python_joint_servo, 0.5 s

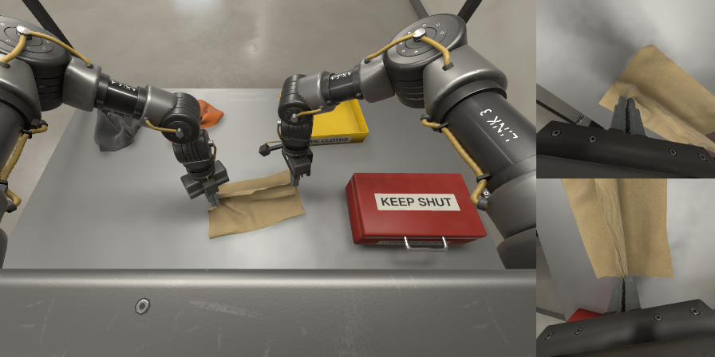R joints 86 1 -127 78 -59 16 63, 469 -80 68, -23 -5 -97, 93 27 -24, 2. L joints 86 19 -127 103 -51 3 -156, 402 159 69, -24 -7 -97, 54 -84 -7, 3. Torso joints 847. Base. Head 0 61. Camera 116 0 724, 48 0 -87, 0 -100 0
right.servo_j([1.496, 0.010, -2.209, 1.366, -1.023, 0.271, 1.107])
right.gripper.move(0.002)
left.servo_j([1.508, 0.332, -2.219, 1.791, -0.894, 0.055, -2.718])
left.gripper.move(0.003)
torso.move(0.847)
base.move(0.000, 0.000, 0.000)
head.move(0.001, 1.065)

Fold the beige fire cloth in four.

right.servo_j([1.407, -0.047, -2.233, 1.168, -1.042, 0.303, 1.001])
right.gripper.move(0.000)
left.servo_j([1.448, 0.303, -2.261, 1.657, -0.846, 0.082, -2.768])
left.gripper.move(0.000)
